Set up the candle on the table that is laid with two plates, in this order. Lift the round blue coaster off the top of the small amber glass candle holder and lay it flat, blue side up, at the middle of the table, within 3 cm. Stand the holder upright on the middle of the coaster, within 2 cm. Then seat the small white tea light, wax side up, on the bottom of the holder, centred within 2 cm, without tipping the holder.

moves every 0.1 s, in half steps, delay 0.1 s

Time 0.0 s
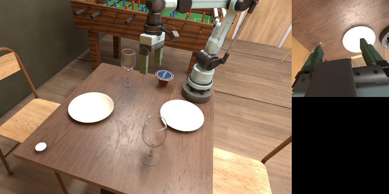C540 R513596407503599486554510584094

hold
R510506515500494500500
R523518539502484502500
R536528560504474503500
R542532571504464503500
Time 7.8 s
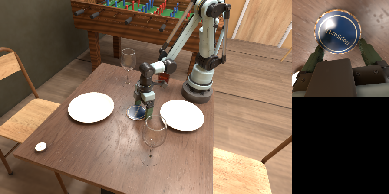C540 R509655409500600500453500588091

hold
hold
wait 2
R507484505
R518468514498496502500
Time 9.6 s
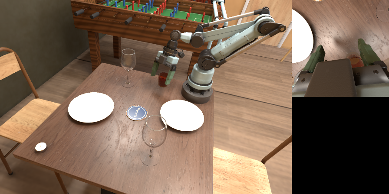C540 R530634448477594474430503572086

R538476576490484513500
R536478576490482513500
R528492561490484513500
R517514538491488511500
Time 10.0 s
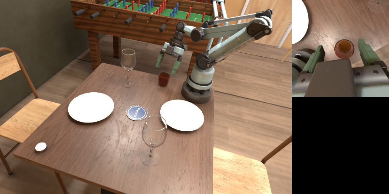C540 R537630462471589465423500564086

R508522517495492507500
hold
hold
R500500500500500498500
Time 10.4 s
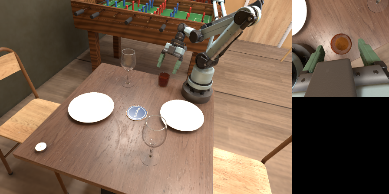C540 R538632466469586460420499560086

hold
hold
R498520498
R493540495
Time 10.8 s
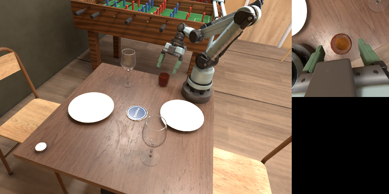C540 R538633466470587460420500560086

R491556491
R491562491
R493558491
R495546493
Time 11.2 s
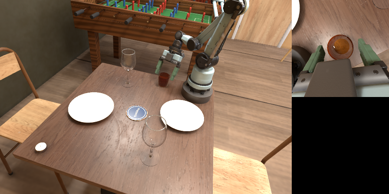C540 R537643464470587460420500560086

R497524494
R500510498
hold
R502500500500500498466
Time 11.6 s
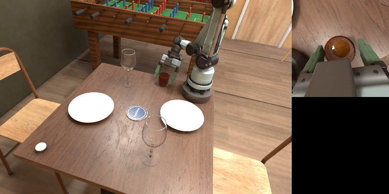C540 R536648463470587460420500560086

hold
hold
hold
hold
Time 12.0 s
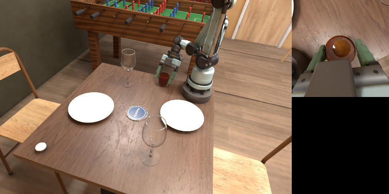C540 R536648463470587460420500560067

hold
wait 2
R494482503
R488464502500502500500
R481446492500504500500
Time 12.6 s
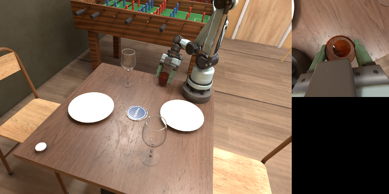C540 R536646464471587460420500560065

R473442479498508502500
R462452453498512502500
R450468428500514502500
R446482410500516500500
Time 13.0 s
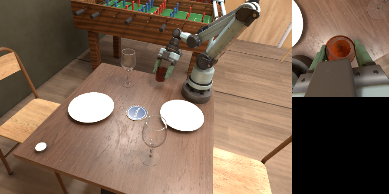C540 R530636458468587462424500565065

R443490405498516502500
R443494401498516502500
R443496401498514502500
R442494399498514500500
